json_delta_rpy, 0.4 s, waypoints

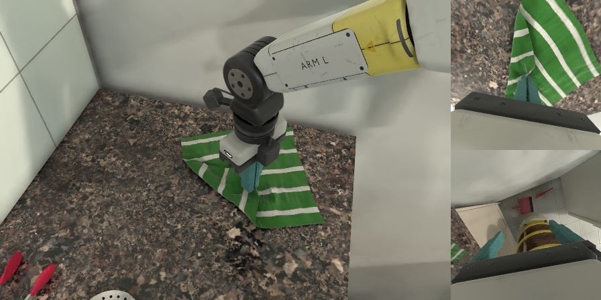R 508 70 1123, 0 0 -100, 0 -100 0, 110. L 387 585 946, 2 0 -100, 90 -43 2, 3. Camera -31 473 1537, 61 24 -76, 37 -93 1

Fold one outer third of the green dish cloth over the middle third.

{"right": {"position": {"x": 0.6, "y": -0.5, "z": -0.3}, "rotation": {"roll": 0.0, "pitch": -0.1, "yaw": 0.0}}, "left": {"position": {"x": -19.1, "y": 8.7, "z": 19.3}, "rotation": {"roll": -2.7, "pitch": -7.2, "yaw": -0.5}}}
